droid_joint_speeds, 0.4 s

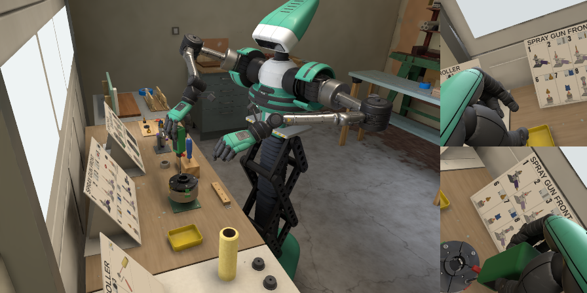R joints 115 30 -117 105 -110 57 -108, 509 -38 302, 1 -4 -100, 98 19 1, 36, tips 18 21 124, 22 72 125, 4 72 125, -13 71 121, -28 67 109. L joints 85 81 -90 121 59 -31 57, 504 225 321, 26 -38 -89, -95 5 -31, 13, tips 15 -27 124, 15 -67 126, 7 -43 74, -10 -41 66, -22 -39 60. Torso joints 415. Base. Camera 1074 958 832, -55 -71 -45, -80 60 3

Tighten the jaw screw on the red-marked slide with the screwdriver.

[0.00, 0.00, 0.00, 0.00, 0.00, 0.00, 0.00, 0.78, 0.000, 0.000, 0.000, 0.000, 0.000, 0.000, 0.000, 0.000, 0.000, 0.000, 0.000, 0.000, 0.000, 0.000, 0.000, 0.00, 0.00, 0.00, 0.00, 0.00, 0.00, 0.00, 0.87, 0.000, 0.000, 0.000, 0.000, 0.000, 0.000, 0.000, 0.000, 0.000, 0.000, 0.000, 0.000, 0.000, 0.000, 0.000, 0.000, 0.000, 0.000, 0.000]
